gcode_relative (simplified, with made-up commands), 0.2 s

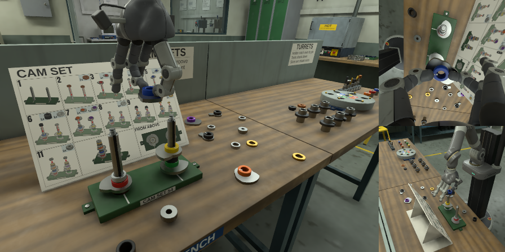R 585 273 233, 1 0 -100, 100 4 1, 29, tips 0 -29 157, 30 96 176, 0 23 159, -30 108 170. Camera 206 516 362, 65 -63 -43, -68 -73 3

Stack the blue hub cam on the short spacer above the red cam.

G91 G1 X-1.0 Y47.1 Z-2.9 A-0.2 B0.1 C-5.6 S14.2
